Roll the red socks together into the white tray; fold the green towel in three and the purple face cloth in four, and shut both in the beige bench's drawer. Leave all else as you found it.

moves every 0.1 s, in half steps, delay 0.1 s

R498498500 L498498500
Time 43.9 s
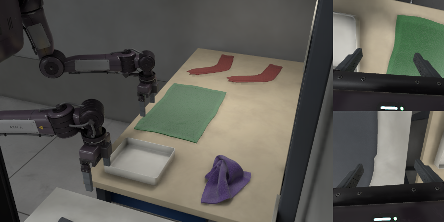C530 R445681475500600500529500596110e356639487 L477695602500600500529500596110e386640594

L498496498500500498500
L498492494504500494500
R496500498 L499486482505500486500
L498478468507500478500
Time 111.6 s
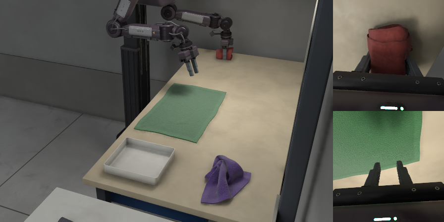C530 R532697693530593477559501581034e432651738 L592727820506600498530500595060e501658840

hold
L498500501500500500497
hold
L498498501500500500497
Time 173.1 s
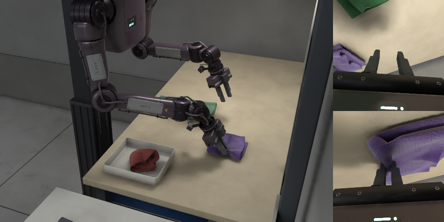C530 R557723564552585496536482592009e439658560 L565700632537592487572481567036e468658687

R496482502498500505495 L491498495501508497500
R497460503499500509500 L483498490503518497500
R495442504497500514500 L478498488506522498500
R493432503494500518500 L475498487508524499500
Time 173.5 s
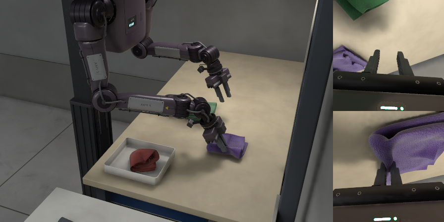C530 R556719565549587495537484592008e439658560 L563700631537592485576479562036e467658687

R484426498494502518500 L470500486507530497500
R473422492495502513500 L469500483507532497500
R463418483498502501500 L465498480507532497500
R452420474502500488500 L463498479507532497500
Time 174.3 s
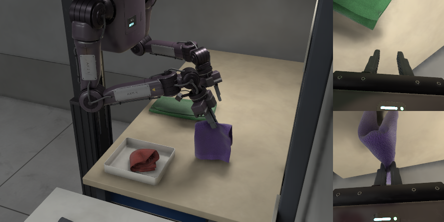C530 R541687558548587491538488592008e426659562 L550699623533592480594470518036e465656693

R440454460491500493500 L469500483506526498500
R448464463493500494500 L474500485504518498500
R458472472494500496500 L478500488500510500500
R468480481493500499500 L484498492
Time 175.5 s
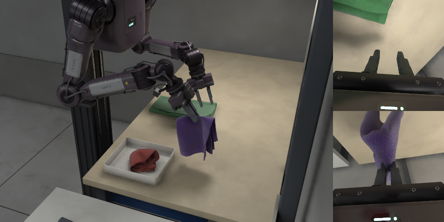C530 R524674546554582484537493593008e409656567 L541699618530592477595468497036e465655696

R498500501 L501500502
hold
R498500501
L498500501
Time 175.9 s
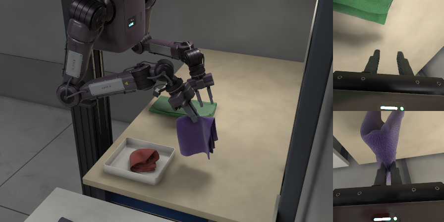C530 R524674546554582484537493593008e409656567 L541700618530592477595468497036e465655696

hold
hold
B499500500
B493499500
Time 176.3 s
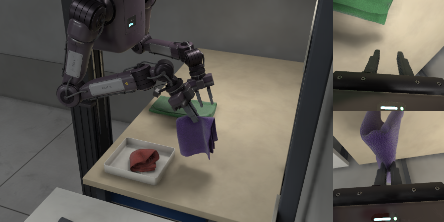C530 R524674546554582484537493593008e409656566 L541700618530592477595468497036e465655696

B485498500
B475497501
B466496501
B458495501
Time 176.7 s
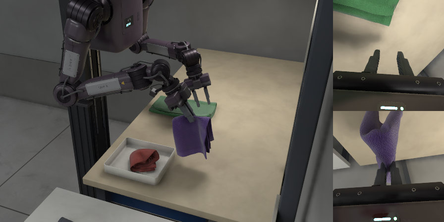C530 R519675547554583484537493593008e403656568 L536700620530593477595469497036e459655698

B452495501
B446494501
B441493501
B437493501
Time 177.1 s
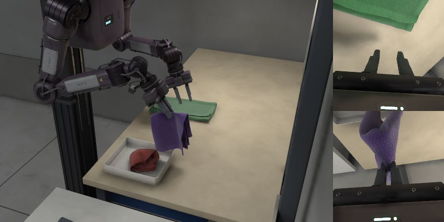C530 R498674554554582484537493593008e383656574 L515700626530592477595468497036e439655704

B434493501
B433492501
B432492501
B433492502
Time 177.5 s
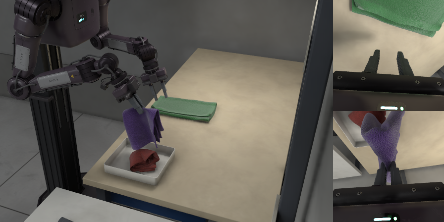C530 R471674562555582485537493593008e355656581 L487700634530592477595468498036e411655712

B436492502
B440493501
B443494501
B448494501
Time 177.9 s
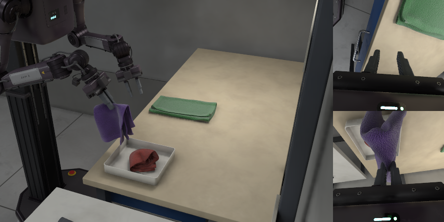C530 R443674570555582485536493593008e328656589 L460700642531592477595468498036e383656719

B455495501
B463496501
B471497500
B480497500
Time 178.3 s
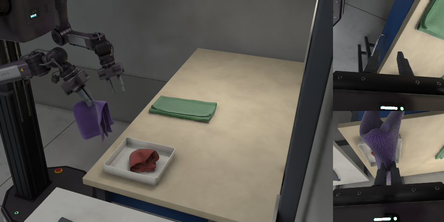C530 R423674575555582485536493593008e309656594 L439699648531592477595468498036e363656725

B489498500
hold
hold
hold
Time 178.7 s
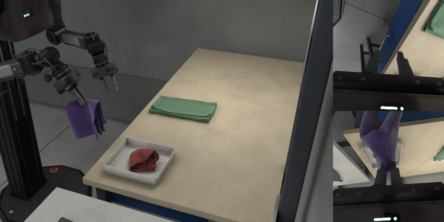C530 R418674577555582485536493593008e303656596 L434699649531592477595468498036e357656726

hold
hold
hold
hold
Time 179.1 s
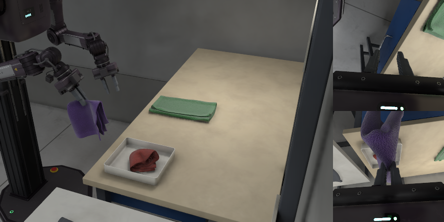C530 R418674577555582485536493593008e303656596 L435700649530592477595468498036e357655726

hold
hold
hold
hold
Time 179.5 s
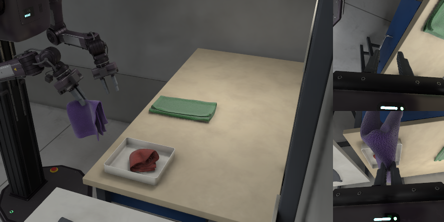C530 R418674577555582485536493593008e303656596 L434700649530592477595468498036e357655726

hold
hold
L497502499500502500500
L493520488503508503500
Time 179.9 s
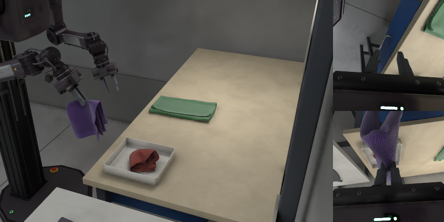C530 R418674577555582485536493593008e303656596 L434700649530592477595468498036e357655726

L487540477508514503500
L485554469510520504500
L487562467511524506500
L487572458515526509500
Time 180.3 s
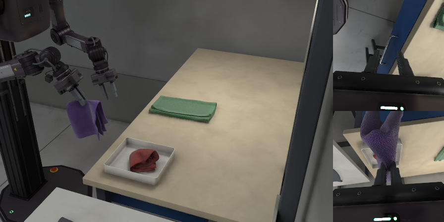C530 R418674577555582485536493593008e303656596 L432708645526594479595471487036e363656726

L489580451515528509500
L495576450510526504500
L501568459501524497500
L503548471489518489500
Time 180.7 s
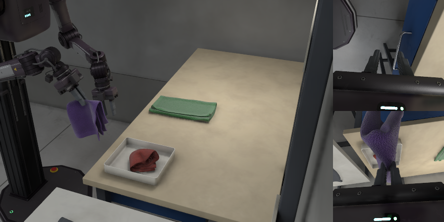C530 R418674576555582485536493593008e303656595 L431725634517597484592479466036e375657717

L504530483478512483500
L503520490472508479500
L503518492469508478500
L504516490471508477500
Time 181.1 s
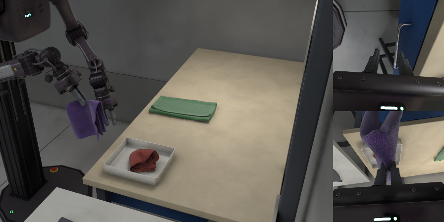C530 R418674577555582485536493593008e302656596 L432733629525592470584464460036e382655723

L504516488473506476500
L504516490476504477500
L506514489477502481500
L508516488483498485500
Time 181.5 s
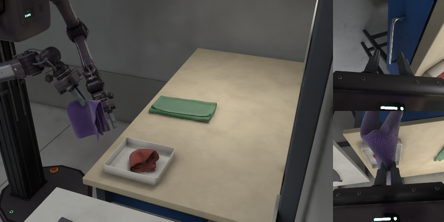C530 R418674577555582485536493593008e303656596 L434737627538579452574443465036e381653728

L508518488488498487500
L505510491493498492500
hold
L498498501
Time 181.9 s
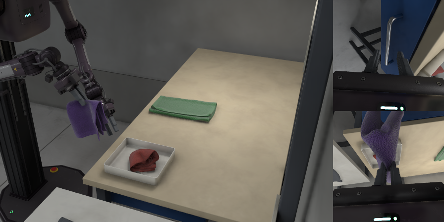C530 R418674577555582485536493593008e303656596 L436741625545570445569433472036e380655725

hold
hold
hold
hold
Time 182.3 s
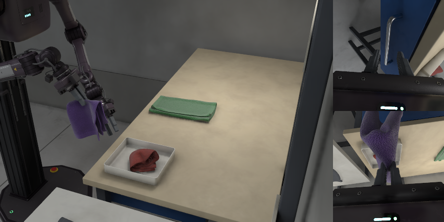C530 R418674577555582485536493593008e303656596 L436741625546570445569433472036e380655725

hold
hold
hold
hold
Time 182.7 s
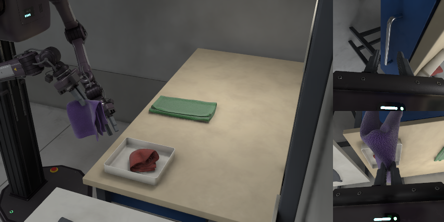C530 R418674577555582485536493593008e303656596 L436741625546570445569433472036e380655725

hold
hold
hold
hold
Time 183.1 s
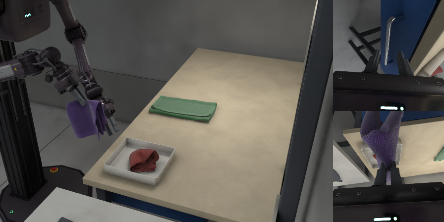C530 R418674577555582485536493593008e303656596 L436741625546570445569433472036e380655725

hold
hold
hold
hold
